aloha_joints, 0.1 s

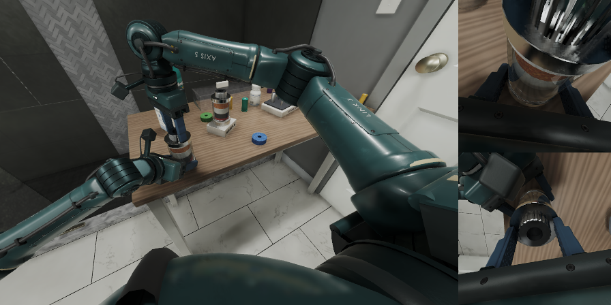R joints 102 15 -85 77 -81 101 -49, 493 -32 128, 0 0 -100, 92 40 0, 54. L joints 55 30 -67 117 33 -58 -141, 491 -30 18, 60 -58 -55, -69 -72 1, 72. Torso joints 247. Base. Head -23 42. Camera 107 -32 372, 69 -29 -67, -38 -92 0
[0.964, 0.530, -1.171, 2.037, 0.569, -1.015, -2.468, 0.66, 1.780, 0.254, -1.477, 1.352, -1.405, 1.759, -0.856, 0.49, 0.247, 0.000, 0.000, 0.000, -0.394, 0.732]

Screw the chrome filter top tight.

[0.962, 0.532, -1.170, 2.038, 0.566, -1.011, -2.467, 0.57, 1.765, 0.248, -1.454, 1.349, -1.427, 1.780, -1.359, 0.49, 0.247, 0.000, 0.000, 0.000, -0.394, 0.732]
